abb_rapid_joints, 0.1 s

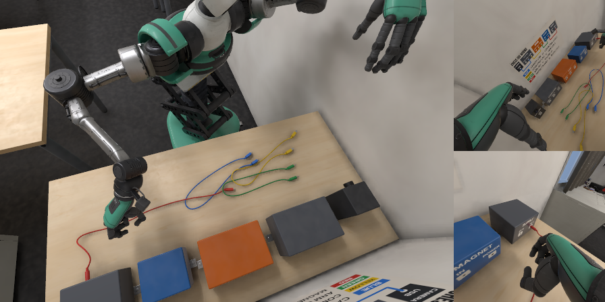R joints 112 114 -97 113 -133 79 -70, 388 -652 834, 34 -6 -94, -18 -98 0, 12, tips 17 28 106, 17 66 108, 6 43 74, -10 40 66, -21 39 60. L joints 130 5 -46 46 81 -97 -5, 594 -11 1221, 4 -7 -100, -61 79 -8, 96, tips 15 12 123, 21 -106 124, 4 -106 125, -13 -107 122, -28 -104 102. Torso joints 129. Base. Camera 616 -536 1516, -25 37 -90, 75 66 6
T_ROB_R: MoveAbsJ [112.0,114.3,-96.9,113.1,-133.4,79.0,-69.5], vmax, fine, tool0;
T_ROB_R: g_MoveTo 11.5;
T_ROB_R: Set_thumb [17.1,28.1,106.2];
T_ROB_R: Set_index [17.3,65.9,107.9];
T_ROB_R: Set_middle [5.9,43.4,74.0];
T_ROB_R: Set_ring [-9.5,40.0,65.9];
T_ROB_R: Set_little [-20.9,39.2,59.7];
T_ROB_L: MoveAbsJ [129.9,5.2,-46.5,45.9,81.0,-97.1,-5.4], vmax, fine, tool0;
T_ROB_L: g_MoveTo 96.0;
T_ROB_L: Set_thumb [15.1,12.0,123.1];
T_ROB_L: Set_index [21.1,-105.7,124.2];
T_ROB_L: Set_middle [4.0,-106.2,125.3];
T_ROB_L: Set_ring [-12.5,-106.9,121.5];
T_ROB_L: Set_little [-28.1,-104.4,102.2];
Set_torso [129.0];
Set_base [0.0,0.0,0.0];

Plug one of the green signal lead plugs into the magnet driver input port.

T_ROB_R: MoveAbsJ [112.3,111.4,-97.7,119.0,-133.6,79.2,-69.3], vmax, fine, tool0;
T_ROB_R: g_MoveTo 11.7;
T_ROB_R: Set_thumb [17.5,28.1,105.9];
T_ROB_R: Set_index [17.2,65.4,107.8];
T_ROB_R: Set_middle [5.8,43.8,73.8];
T_ROB_R: Set_ring [-9.6,39.9,65.9];
T_ROB_R: Set_little [-20.7,39.2,59.8];
T_ROB_L: MoveAbsJ [129.5,5.3,-46.5,46.1,81.0,-97.0,-5.4], vmax, fine, tool0;
Set_torso [129.9];
Set_base [-0.1,0.0,0.0];
